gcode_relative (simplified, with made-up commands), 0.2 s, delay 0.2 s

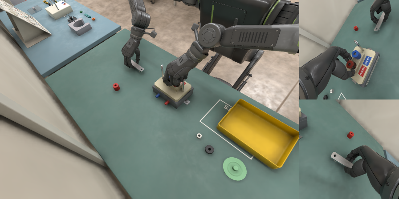R 473 -271 24, 0 0 -100, 100 -1 0, 19, tips 15 30 124, 24 64 125, 6 64 125, -10 43 56, -22 42 51. L 470 20 103, 0 0 -100, -82 57 0, 37, tips 15 -21 124, 23 -73 125, 7 -73 125, -10 -40 66, -21 -39 60. Base. Camera 795 287 606, -31 -47 -83, -71 69 -13

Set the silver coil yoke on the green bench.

T1 G91 G1 X-0.2 Y0.9 Z0.3 A0.0 B0.0 C0.0 S3.8
T2 G91 G1 X0.0 Y0.0 Z0.0 A0.0 B0.0 C0.0 S36.7
